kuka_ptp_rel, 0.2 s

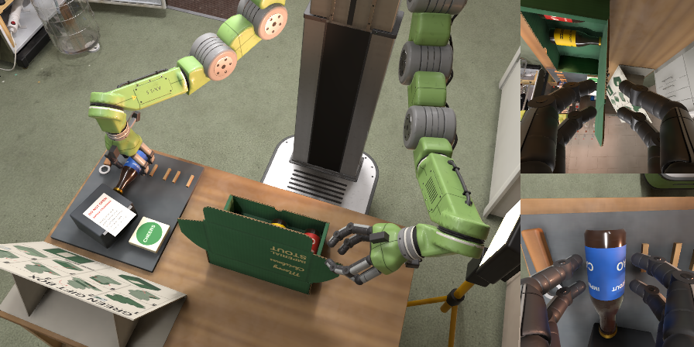R joints 32 7 51 41 133 128 11, 483 -458 804, -6 0 -100, -2 100 0, 56, tips 18 -36 146, 18 36 146, -18 36 147, -18 -36 147. L joints 15 35 33 44 105 -139 -113, 657 163 1010, 12 -73 -67, 98 18 -1, 25, tips 19 21 146, 18 -21 146, -18 -21 147, -18 21 147. Torso joints 683. Base. Camera 1089 161 1910, -52 -20 -83, -35 94 -1

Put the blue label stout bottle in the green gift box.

R: PTP_REL {A1 -0.02, A2 0.03, A3 -0.54, A4 0.11, A5 0.40, A6 -0.64, A7 0.43}
R: GRIP(56.0)
L: PTP_REL {A1 -0.02, A2 0.06, A3 -0.06, A4 -0.03, A5 -0.05, A6 0.05, A7 -0.04}
L: GRIP(25.6)
